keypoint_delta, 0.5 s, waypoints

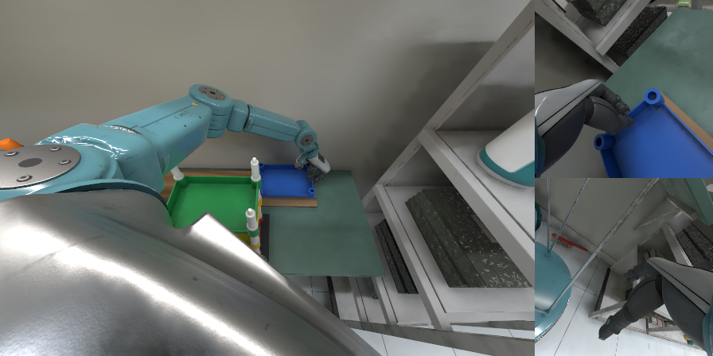R 233 860 -140, 6 100 1, 27 -2 96, 96, tips 15 -12 123, 21 106 124, 4 106 125. L 173 567 417, -19 98 1, -98 -19 4, 0, tips 15 -41 124, 21 -52 125, 5 -53 125. Base. Head 38 53. Camera 1460, 0 80 60, 100 0 0

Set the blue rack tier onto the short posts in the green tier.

R500500500t500500500i500500500 L575352403492497509500500500t508452465i497532479m501518490 B500500500
